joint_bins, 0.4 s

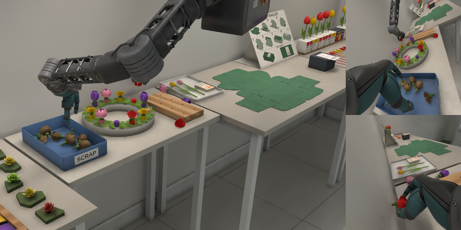R joints 58 15 -108 61 52 -92 -141, 513 -238 71, 51 -37 -77, -75 -63 -20, 18, tips 15 24 124, 15 69 125, 6 44 66, -10 42 59. L joints -1 65 -20 92 101 -59 -77, 418 398 166, 0 -1 -100, -32 95 -1, 48, tips 15 -4 124, 15 -89 125, 6 -44 74, -10 -40 66. Torso joints 532. Base. Camera -508 1560 866, 38 -82 -43, -90 -44 4

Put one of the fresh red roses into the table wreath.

129 131 134 132 133 128 134 6 128 128 128 128 128 128 128 128 128 128 128 128 128 128 128 128 128 128 128 126 128 128 128 128 128 128 128 128 128 128 128 128 128 128 128 128
